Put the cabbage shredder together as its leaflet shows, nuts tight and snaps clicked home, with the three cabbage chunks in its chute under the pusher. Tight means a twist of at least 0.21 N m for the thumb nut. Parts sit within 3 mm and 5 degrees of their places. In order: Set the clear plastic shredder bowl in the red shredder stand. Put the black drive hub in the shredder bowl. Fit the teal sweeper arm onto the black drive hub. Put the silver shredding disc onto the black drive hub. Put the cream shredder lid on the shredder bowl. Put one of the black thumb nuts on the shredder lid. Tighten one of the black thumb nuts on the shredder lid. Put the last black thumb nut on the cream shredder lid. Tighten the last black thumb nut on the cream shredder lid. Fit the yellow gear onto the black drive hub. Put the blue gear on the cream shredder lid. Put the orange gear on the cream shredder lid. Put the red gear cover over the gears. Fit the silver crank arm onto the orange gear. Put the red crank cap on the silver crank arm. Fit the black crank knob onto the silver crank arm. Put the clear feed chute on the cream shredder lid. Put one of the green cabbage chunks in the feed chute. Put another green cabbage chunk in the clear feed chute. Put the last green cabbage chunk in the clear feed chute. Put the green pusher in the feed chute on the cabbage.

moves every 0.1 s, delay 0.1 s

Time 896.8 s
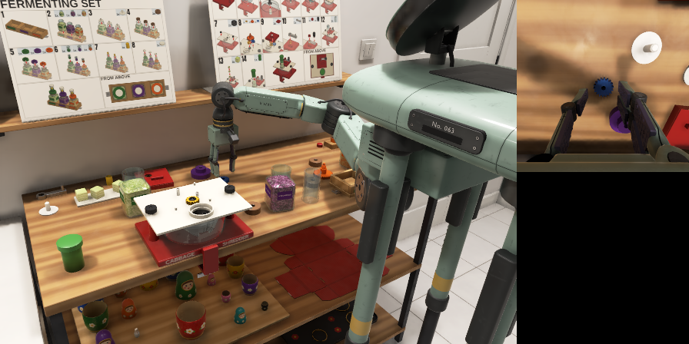C526 R480646558500600500415500448049e569599554

R499519500
R499514500
hold
hold
R500500500500500500460
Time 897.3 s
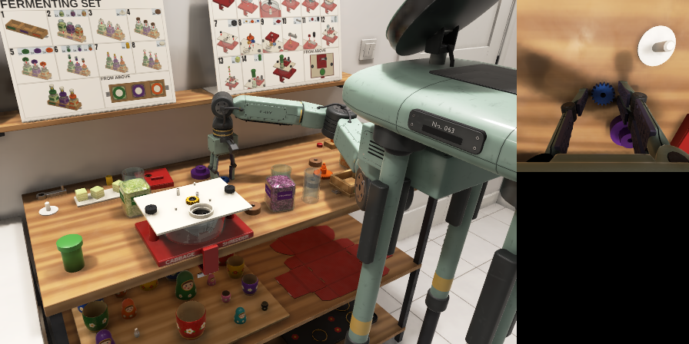C526 R479652558500600500415500448049e569601555

R500499500500500500460
R500498500500500500460
R500498500500500500460
R500499500500500500461
hold
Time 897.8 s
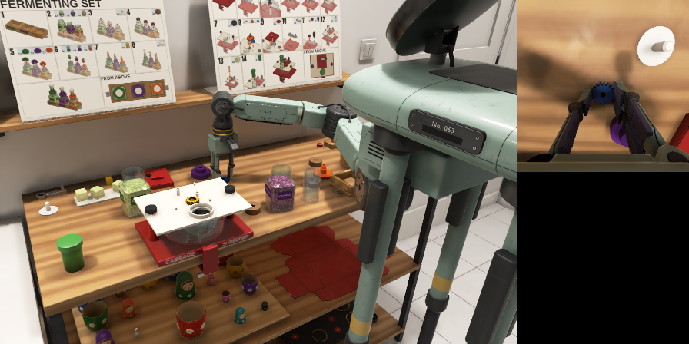C526 R479652558500600500415500448034e569601555

hold
hold
hold
R500488498
R499475495500502500500
